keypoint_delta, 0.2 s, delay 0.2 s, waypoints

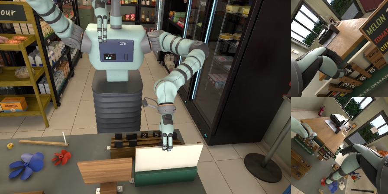R -140 161 657, 0 100 0, 14 0 -99, 81, tips 13 -10 103, 18 89 104, 3 90 105. L 95 485 452, 2 99 -12, -14 12 98, 23, tips 13 -20 104, 18 -55 105, 3 -55 105. Base. Camera 701, 3 53 85, 100 -5 0

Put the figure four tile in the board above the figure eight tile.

R500500500500500500500500500 L501545501497502508500499488t501506500i500493500m500494500 B500500500
